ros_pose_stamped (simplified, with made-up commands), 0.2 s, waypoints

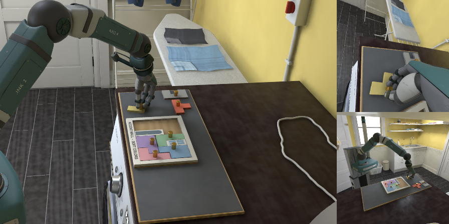R 637 201 1077, -33 -10 -94, 89 29 -34, 9, tips 15 35 125, 24 58 125, 6 58 125. Base. Camera -24 -808 1809, 52 67 -53, 81 -58 5
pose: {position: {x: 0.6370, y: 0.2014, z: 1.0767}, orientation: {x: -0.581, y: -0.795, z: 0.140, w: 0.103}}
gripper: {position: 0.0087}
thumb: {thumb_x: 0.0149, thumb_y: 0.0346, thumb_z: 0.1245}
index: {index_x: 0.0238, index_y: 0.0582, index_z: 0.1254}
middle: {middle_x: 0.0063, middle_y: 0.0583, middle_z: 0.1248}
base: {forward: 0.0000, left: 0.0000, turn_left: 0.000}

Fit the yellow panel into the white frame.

pose: {position: {x: 0.6352, y: 0.1985, z: 1.1018}, orientation: {x: -0.614, y: -0.767, z: 0.138, w: 0.127}}
gripper: {position: 0.0000}
thumb: {thumb_x: 0.0159, thumb_y: 0.0415, thumb_z: 0.1223}
index: {index_x: 0.0239, index_y: 0.0564, index_z: 0.1253}
middle: {middle_x: 0.0063, middle_y: 0.0565, middle_z: 0.1251}
base: {forward: 0.0000, left: 0.0000, turn_left: 0.001}
